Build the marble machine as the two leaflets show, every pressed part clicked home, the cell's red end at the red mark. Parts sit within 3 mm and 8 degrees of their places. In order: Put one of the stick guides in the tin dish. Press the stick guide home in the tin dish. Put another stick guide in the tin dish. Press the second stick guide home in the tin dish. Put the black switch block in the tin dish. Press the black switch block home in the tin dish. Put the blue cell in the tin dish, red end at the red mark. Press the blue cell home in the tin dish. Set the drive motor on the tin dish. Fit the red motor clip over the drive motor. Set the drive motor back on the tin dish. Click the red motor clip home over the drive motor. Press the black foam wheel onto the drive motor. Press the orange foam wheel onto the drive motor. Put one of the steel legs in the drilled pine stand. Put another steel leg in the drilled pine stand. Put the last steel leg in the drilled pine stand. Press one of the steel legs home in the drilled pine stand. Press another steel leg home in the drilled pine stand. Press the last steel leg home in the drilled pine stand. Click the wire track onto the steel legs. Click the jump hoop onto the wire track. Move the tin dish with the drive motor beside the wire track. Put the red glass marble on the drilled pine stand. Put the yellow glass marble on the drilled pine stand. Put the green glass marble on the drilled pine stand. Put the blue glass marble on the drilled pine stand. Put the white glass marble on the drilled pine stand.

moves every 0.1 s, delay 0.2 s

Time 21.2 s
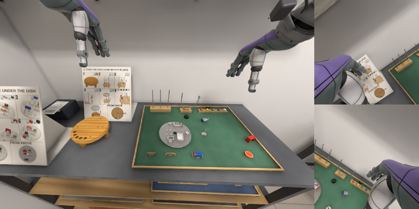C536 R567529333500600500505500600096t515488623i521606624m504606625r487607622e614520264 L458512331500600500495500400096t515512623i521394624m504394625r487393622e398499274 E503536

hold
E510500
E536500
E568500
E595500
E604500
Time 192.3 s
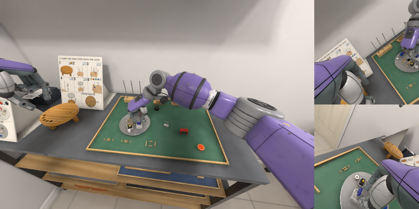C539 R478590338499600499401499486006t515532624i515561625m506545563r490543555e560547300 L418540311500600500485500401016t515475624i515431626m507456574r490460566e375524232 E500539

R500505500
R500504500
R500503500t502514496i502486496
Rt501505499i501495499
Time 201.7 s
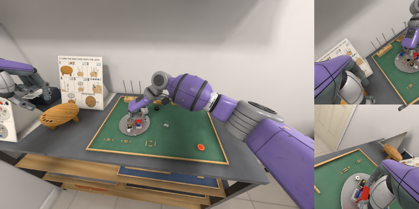C539 R478589337497600500401497485016t516525624i516568625m506545562r490543556e561548300 L418540312500600500485500401016t515475624i515431626m507456574r490460566e375524232 E500539

R500502499500500499500
hold
R500501500
hold
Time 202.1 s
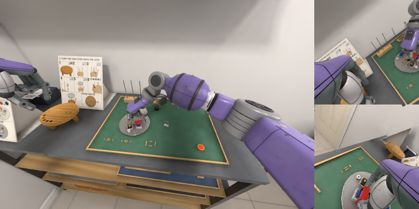C539 R478590337500600500401501485016t516525624i516568625m506545562r490543556e560547300 L418540312500600500485500401016t515475624i515431626m507456574r490460566e375524232 E500539

hold
R500501500t503529489i503472489
R500504500t504531489i504470489
R500506500i505470488e501499500
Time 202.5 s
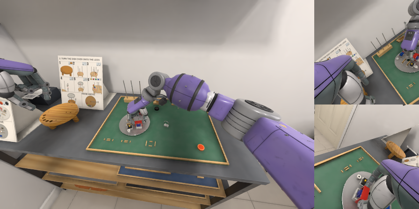C539 R478590337500600501401501485016t516525624i516568625m506545562r490543556e560548300 L418540312500600500485500401016t515475624i515431626m507456574r490460566e375524232 E500539

R500507500
R500510500
R500513500
R501513500
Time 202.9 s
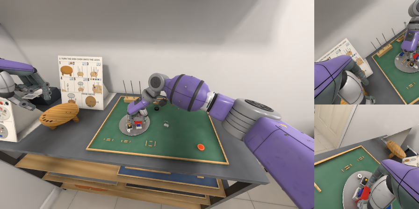C539 R478592337500600501401500485016t516525624i515567625m506545562r490543556e560547300 L418540312500600500485500401016t515475624i515431626m507456574r490460566e375524232 E500539

R501511500t502531489
R501506500
R501502500
R501502500
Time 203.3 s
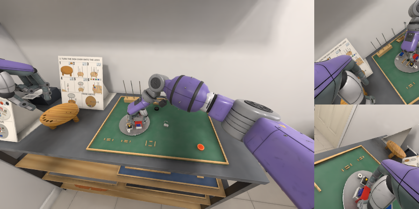C539 R478592337500600501401500485016t516525624i515567625m506545562r490543556e560548300 L418540312500600500485500401016t515475624i515431626m507456574r490460566e375524232 E500539

R501502500
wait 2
R500501500
R500500500
R500500500500503500500
R499500499500506500500
